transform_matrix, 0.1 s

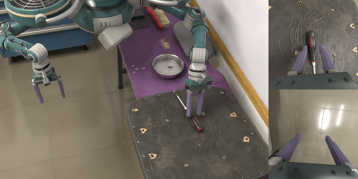R 300 -280 106, 10 5 -99, 2 -100 -5, 80. L 525 257 112, 51 -16 -84, 10 -96 25, 37. Camera 1253 -187 1170, -64 17 -75, 25 97 1
right matrix: 0.994 0.018 0.104 0.300 0.012 -0.998 0.054 -0.280 0.105 -0.053 -0.993 0.106; gripper: 0.080
left matrix: 0.853 0.102 0.512 0.525 0.212 -0.964 -0.162 0.257 0.477 0.247 -0.844 0.112; gripper: 0.037

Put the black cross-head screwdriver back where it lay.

right matrix: 0.994 0.017 0.104 0.300 0.012 -0.999 0.053 -0.280 0.105 -0.052 -0.993 0.106
left matrix: 0.812 0.094 0.576 0.495 0.174 -0.981 -0.085 0.252 0.557 0.169 -0.813 0.116; gripper: 0.030
